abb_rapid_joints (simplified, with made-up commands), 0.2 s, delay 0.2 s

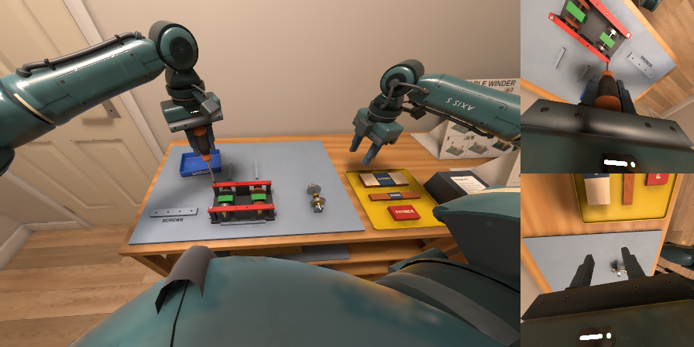R joints 79 83 -74 107 -90 95 -61, 388 -430 159, 0 0 -100, -100 8 0, 50. L joints 95 11 -81 80 93 -101 -100, 476 3 223, -1 0 -100, -18 98 0, 29. Torso joints 390. Base. Head -18 47. Camera 104 -25 497, 65 -21 -73, -31 -95 0
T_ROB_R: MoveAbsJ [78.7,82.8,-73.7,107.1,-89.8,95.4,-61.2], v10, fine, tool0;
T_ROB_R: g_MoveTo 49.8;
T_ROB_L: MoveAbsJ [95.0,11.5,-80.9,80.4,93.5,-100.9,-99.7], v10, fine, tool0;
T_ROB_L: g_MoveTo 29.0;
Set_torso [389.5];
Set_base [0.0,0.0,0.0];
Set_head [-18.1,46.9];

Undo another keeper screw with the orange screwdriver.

T_ROB_R: MoveAbsJ [78.6,82.7,-73.7,107.0,-89.9,95.3,-61.2], v10, fine, tool0;
T_ROB_L: MoveAbsJ [95.1,11.3,-81.8,80.2,93.5,-100.4,-46.3], v20, fine, tool0;
T_ROB_L: g_MoveTo 0.0;
Set_torso [390.4];
Set_base [-0.2,-0.1,0.0];
Set_head [-18.0,46.9];
